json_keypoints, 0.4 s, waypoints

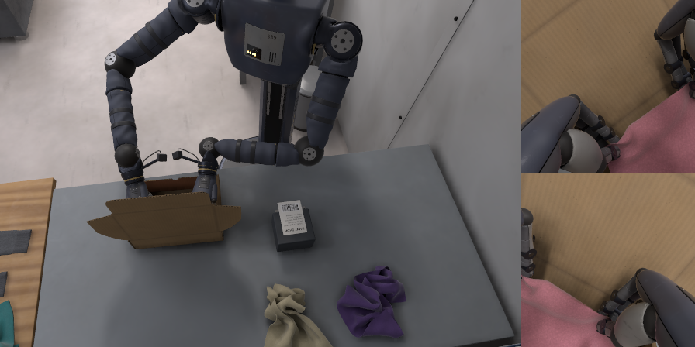R 655 -145 87, 21 36 -91, 82 44 36, 0, tips 14 37 125, 22 50 126, 4 51 126, -13 47 122, -28 49 109. L 592 -27 89, 54 13 -83, -79 -27 -55, 0, tips 15 -38 124, 21 -51 126, 3 -50 125, -13 -46 122, -28 -49 109. Base. Camera 963 301 1196, -47 -16 -87, -37 93 3
{"right": {"points": [629.5, -188.4, 196.4, 646.4, -149.8, 83.6, 662.8, -140.9, 90.9], "thumb": [13.8, 37.0, 124.7], "index": [22.0, 49.8, 125.5], "middle": [4.4, 51.1, 125.5], "ring": [-12.8, 47.2, 121.7], "little": [-27.8, 49.3, 108.8]}, "left": {"points": [527.6, -42.0, 189.1, 584.2, -29.4, 83.5, 600.0, -24.0, 94.5], "thumb": [15.3, -37.5, 124.1], "index": [21.0, -51.4, 125.9], "middle": [3.0, -50.0, 124.8], "ring": [-12.6, -46.5, 122.0], "little": [-27.7, -48.6, 108.8]}, "base": [0.0, 0.0, 0.000]}

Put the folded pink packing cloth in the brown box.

{"right": {"points": [634.2, -183.0, 178.7, 645.3, -151.0, 63.1, 661.5, -141.0, 69.2], "thumb": [19.2, 72.4, 106.5], "index": [18.4, 29.8, 115.4], "middle": [4.6, 41.6, 119.9], "ring": [-12.5, 46.9, 121.1]}, "left": {"points": [530.7, -40.6, 170.1, 582.2, -30.3, 61.8, 598.6, -25.0, 71.9], "thumb": [19.1, -70.9, 107.3], "index": [18.6, -30.8, 116.3], "middle": [4.7, -40.8, 119.8], "ring": [-12.6, -46.4, 122.0], "little": [-27.6, -48.5, 108.7]}}
